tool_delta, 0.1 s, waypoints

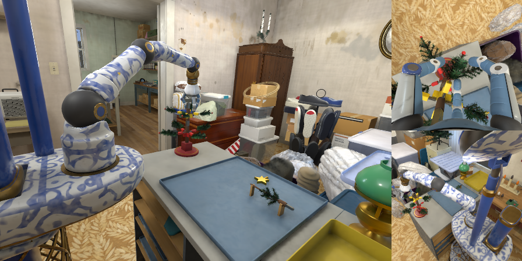R -15 204 1138, 1 96 29, 96 7 -27, 55, tips 0 -34 147, 29 18 147, -32 20 147. Base. Camera 456, 1 29 96, 100 -5 0

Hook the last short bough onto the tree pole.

R499500500500500500503t500498500i501501500m499501500 B500500500
